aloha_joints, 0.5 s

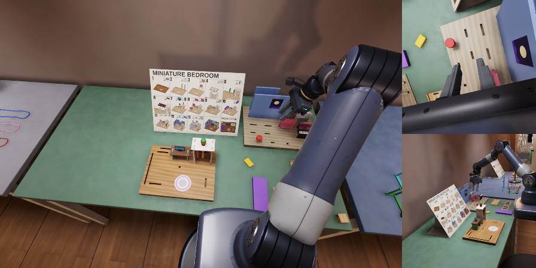R joints 23 54 64 21 71 59, 575 -138 169, 0 37 -93, 100 0 0, 29. Torso joints 573. Base. Head 5 55. Camera 13 159 787, 57 5 -82, 10 -100 0
[0.403, 0.949, 1.121, 0.364, 1.246, 1.024, 0.26, 0.573, 0.000, 0.000, 0.000, 0.095, 0.964]

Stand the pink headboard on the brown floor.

[0.516, 1.271, 0.647, 0.386, 1.463, 0.966, 0.26, 0.573, 0.000, 0.000, 0.001, 0.095, 0.963]
